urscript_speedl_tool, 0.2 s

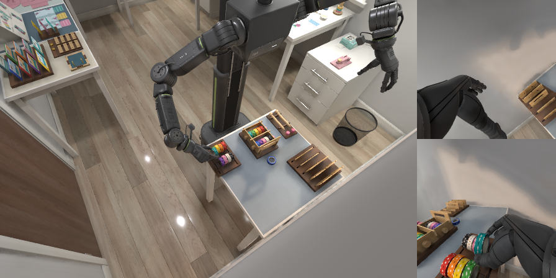R 34 892 496, 63 68 37, 55 -6 -83, 23, tips 13 15 104, 13 64 105, 5 37 53, -8 34 48, -18 34 44. L 585 549 599, 0 100 0, -53 0 85, 81, tips 13 10 103, 18 -89 104, 3 -90 105, -11 -90 102, -24 -88 86. Base. Camera 986, 1 84 54, 100 -1 0

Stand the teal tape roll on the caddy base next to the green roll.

speedl(in_tool([-0.085, -0.096, 0.028, -0.03, 0.54, 0.17]), a=5) # right
rq_move(231) # right
set_thumb([0.000, 0.000, 0.000]) # right
set_index([0.000, 0.000, 0.000]) # right
set_middle([0.000, 0.000, 0.000]) # right
set_ring([0.000, 0.000, 0.000]) # right
set_little([0.000, 0.000, 0.000]) # right
speedl(in_tool([0.000, -0.002, 0.001, 0.00, 0.00, 0.00]), a=5) # left
rq_move(0) # left
set_thumb([0.000, 0.000, 0.000]) # left
set_index([0.000, 0.000, 0.000]) # left
set_middle([0.000, 0.000, 0.000]) # left
set_ring([0.000, 0.000, 0.000]) # left
set_little([0.000, 0.000, 0.000]) # left
set_base([0.000, 0.000, 0.00])
